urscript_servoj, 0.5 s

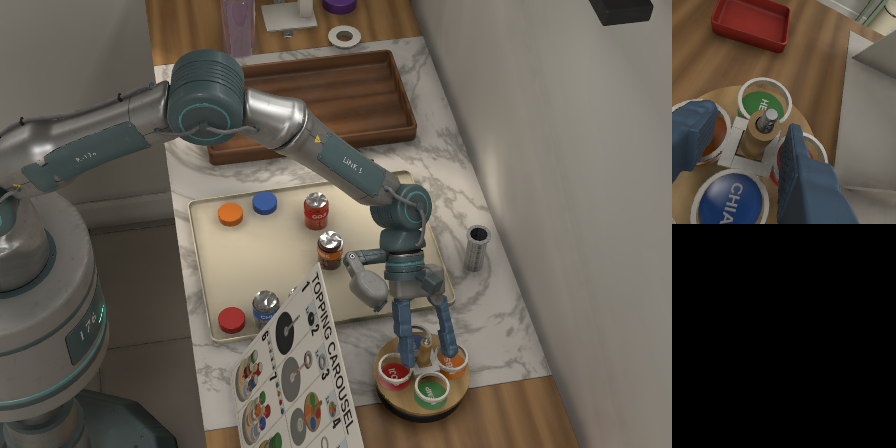R joints -15 56 78 -56 55 -68, 730 8 88, 25 -64 -73, -88 -46 10, 56. Torso joints 246. Base. Camera 806 -996 1589, -13 63 -76, 97 23 3
servoj([-0.2571, 0.9797, 1.3662, -0.9805, 0.9672, -1.1825])
rq_move(96)
set_torso([0.246])
set_base([0.000, 0.000, 0.0000])

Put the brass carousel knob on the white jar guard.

servoj([-0.2460, 0.9081, 1.2071, -0.5491, 1.1359, -1.2376])
set_base([0.000, 0.000, -0.0001])
